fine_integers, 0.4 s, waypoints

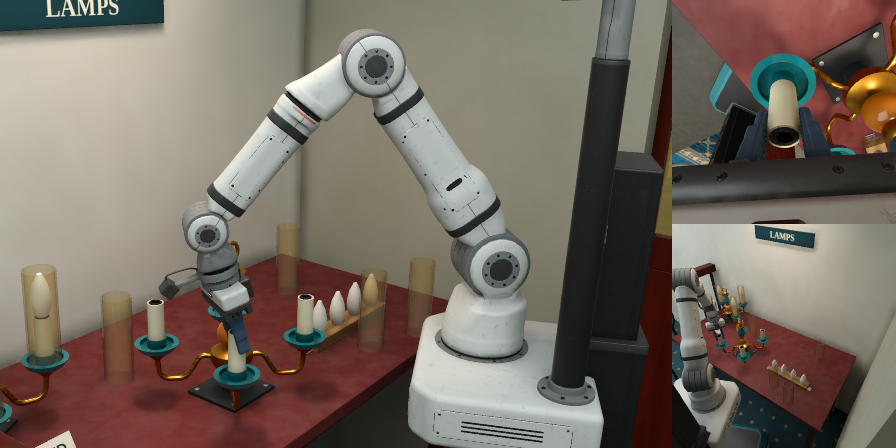R 474 125 174, -20 -17 -97, 65 -76 0, 30. Camera 92 1384 809, 16 -94 -30, -98 -18 4
47407,12538,17367,28433,10404,-3783,2990

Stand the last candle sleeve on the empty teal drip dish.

47281,12547,17241,28419,10397,-3901,4485
